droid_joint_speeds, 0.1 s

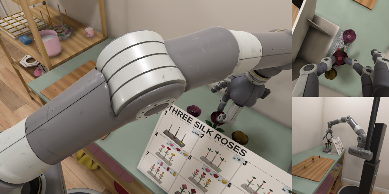R joints 18 47 28 64 -41 97 -74, 701 0 222, -15 15 -98, 65 76 2, 24, tips 0 -26 175, 30 99 175, 0 22 177, -30 95 176. Torso joints 766. Camera 268 -271 764, 31 60 -74, 91 -42 3

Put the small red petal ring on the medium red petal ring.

[0.01, 0.00, 0.00, 0.04, 0.02, -0.06, 0.03, 0.94, 0.000, 0.000, 0.000, 0.000, 0.000, 0.000, 0.000, 0.000, 0.000, 0.000, 0.000, 0.000, 0.000]
